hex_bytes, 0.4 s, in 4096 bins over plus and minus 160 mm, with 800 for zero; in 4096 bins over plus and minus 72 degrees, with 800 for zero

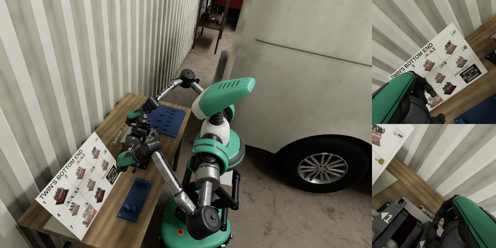R -184 932 1043, 0 100 0, -99 0 14, 2, tips 19 34 107, 18 58 108, 6 45 63, -10 43 56, -22 42 51. L -140 830 645, 0 100 -1, 97 -1 -24, 22, tips 15 -21 124, 15 -73 125, 6 -43 74, -10 -40 66, -21 -39 60. Base. Camera 1112, 9 63 77, 99 -14 0

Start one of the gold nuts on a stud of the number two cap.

8027EE80280D805D96FFF800800800800800800800800800800800800800800800800800800800800800C4B800800800800800800800800800800800800800800800800800800
